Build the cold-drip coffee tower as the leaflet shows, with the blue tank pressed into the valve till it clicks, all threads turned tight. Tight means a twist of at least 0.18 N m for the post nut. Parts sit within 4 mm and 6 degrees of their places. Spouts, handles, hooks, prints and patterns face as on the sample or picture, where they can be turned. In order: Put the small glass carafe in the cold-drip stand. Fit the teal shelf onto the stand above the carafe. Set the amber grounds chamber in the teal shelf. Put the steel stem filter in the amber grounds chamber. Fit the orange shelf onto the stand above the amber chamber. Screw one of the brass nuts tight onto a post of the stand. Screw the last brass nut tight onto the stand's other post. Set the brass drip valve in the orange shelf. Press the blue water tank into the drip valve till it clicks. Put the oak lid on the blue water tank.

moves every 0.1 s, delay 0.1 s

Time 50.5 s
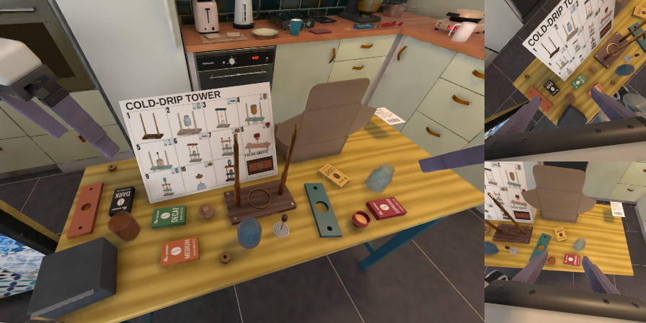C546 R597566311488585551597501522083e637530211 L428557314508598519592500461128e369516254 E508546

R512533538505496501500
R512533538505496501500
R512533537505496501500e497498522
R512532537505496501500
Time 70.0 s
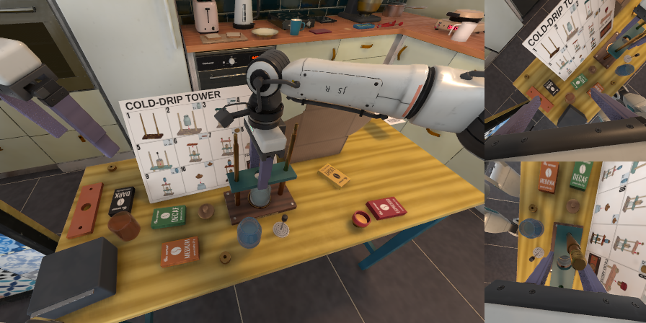C546 R511599327499600499473501596057e575526287 L428557314508598519592500461128e369516254 E508546

R500501500
hold
hold
R500500500500500500514 L499507498499500500460
L499515496498500501460
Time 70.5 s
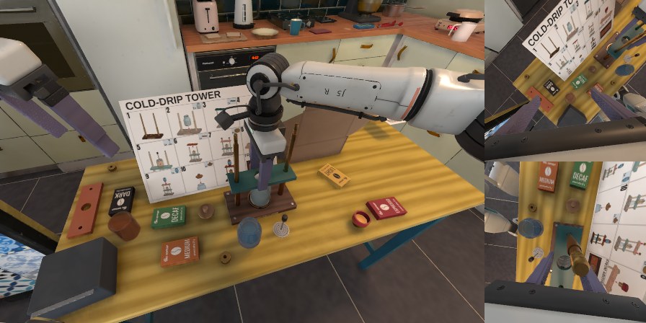C546 R511599327499600499473501596057e575527287 L428557314508598519592500461128e369516254 E508546

L498525493497500502460
L498533490496500502500
L498540487495500502460
R500498500 L497544486494501502473
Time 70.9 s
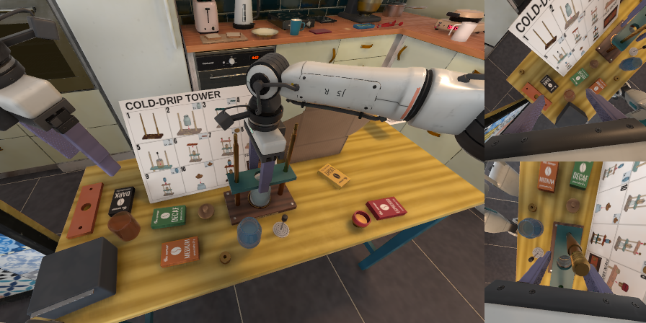C546 R511599327499600499473500596071e575527287 L427570311506599514592500461094e368520253 E508546

R500491500 L497546486494501502500
R501483498 L497545487494500502500
R507473492500503500500 L497542487495500502500
R514467484500507501500 L498537489496501502500
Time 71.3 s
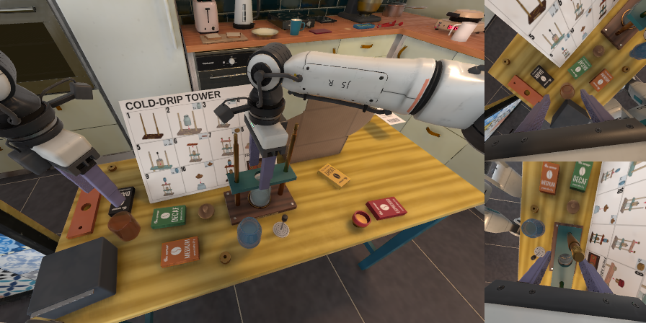C546 R511594326499600499474500597071e575525286 L426590305502600504592500460078e367526253 E508546

R523469473500510502500 L499527492497501502500
R529476465499513503500 L499517494498500501500
R532478462499515503500 L500508497
R532478462499515503500
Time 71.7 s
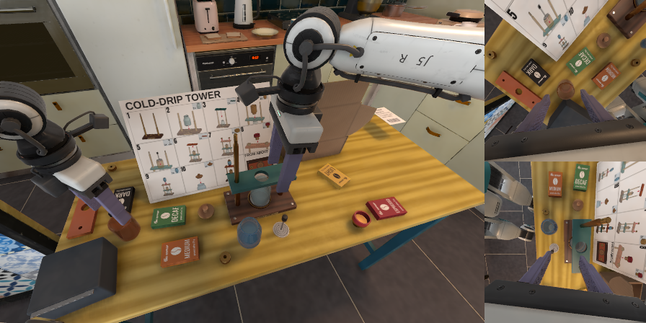C546 R522582314496600500490499600071e589518281 L425600301500600500591500459078e367528253 E508546

R533479463499515503500
R536480465499515503500
R539480467499516503500e540494462
R541482470499516503500e538496458
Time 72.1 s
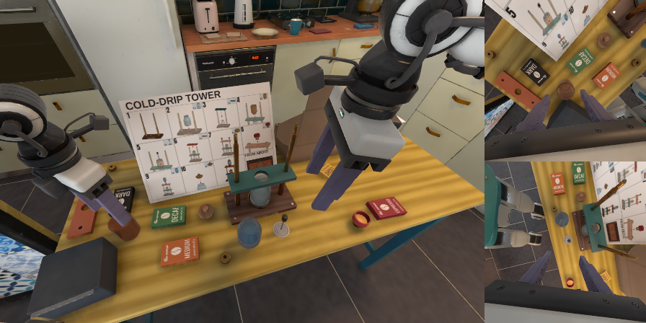C546 R537572298491600502513499599071e609515268 L425601301501600500591500459078e367528253 E508546

R543483474499516503500e536500454
R546484477500516502500
R549485481500516502500
R550487484500516502500
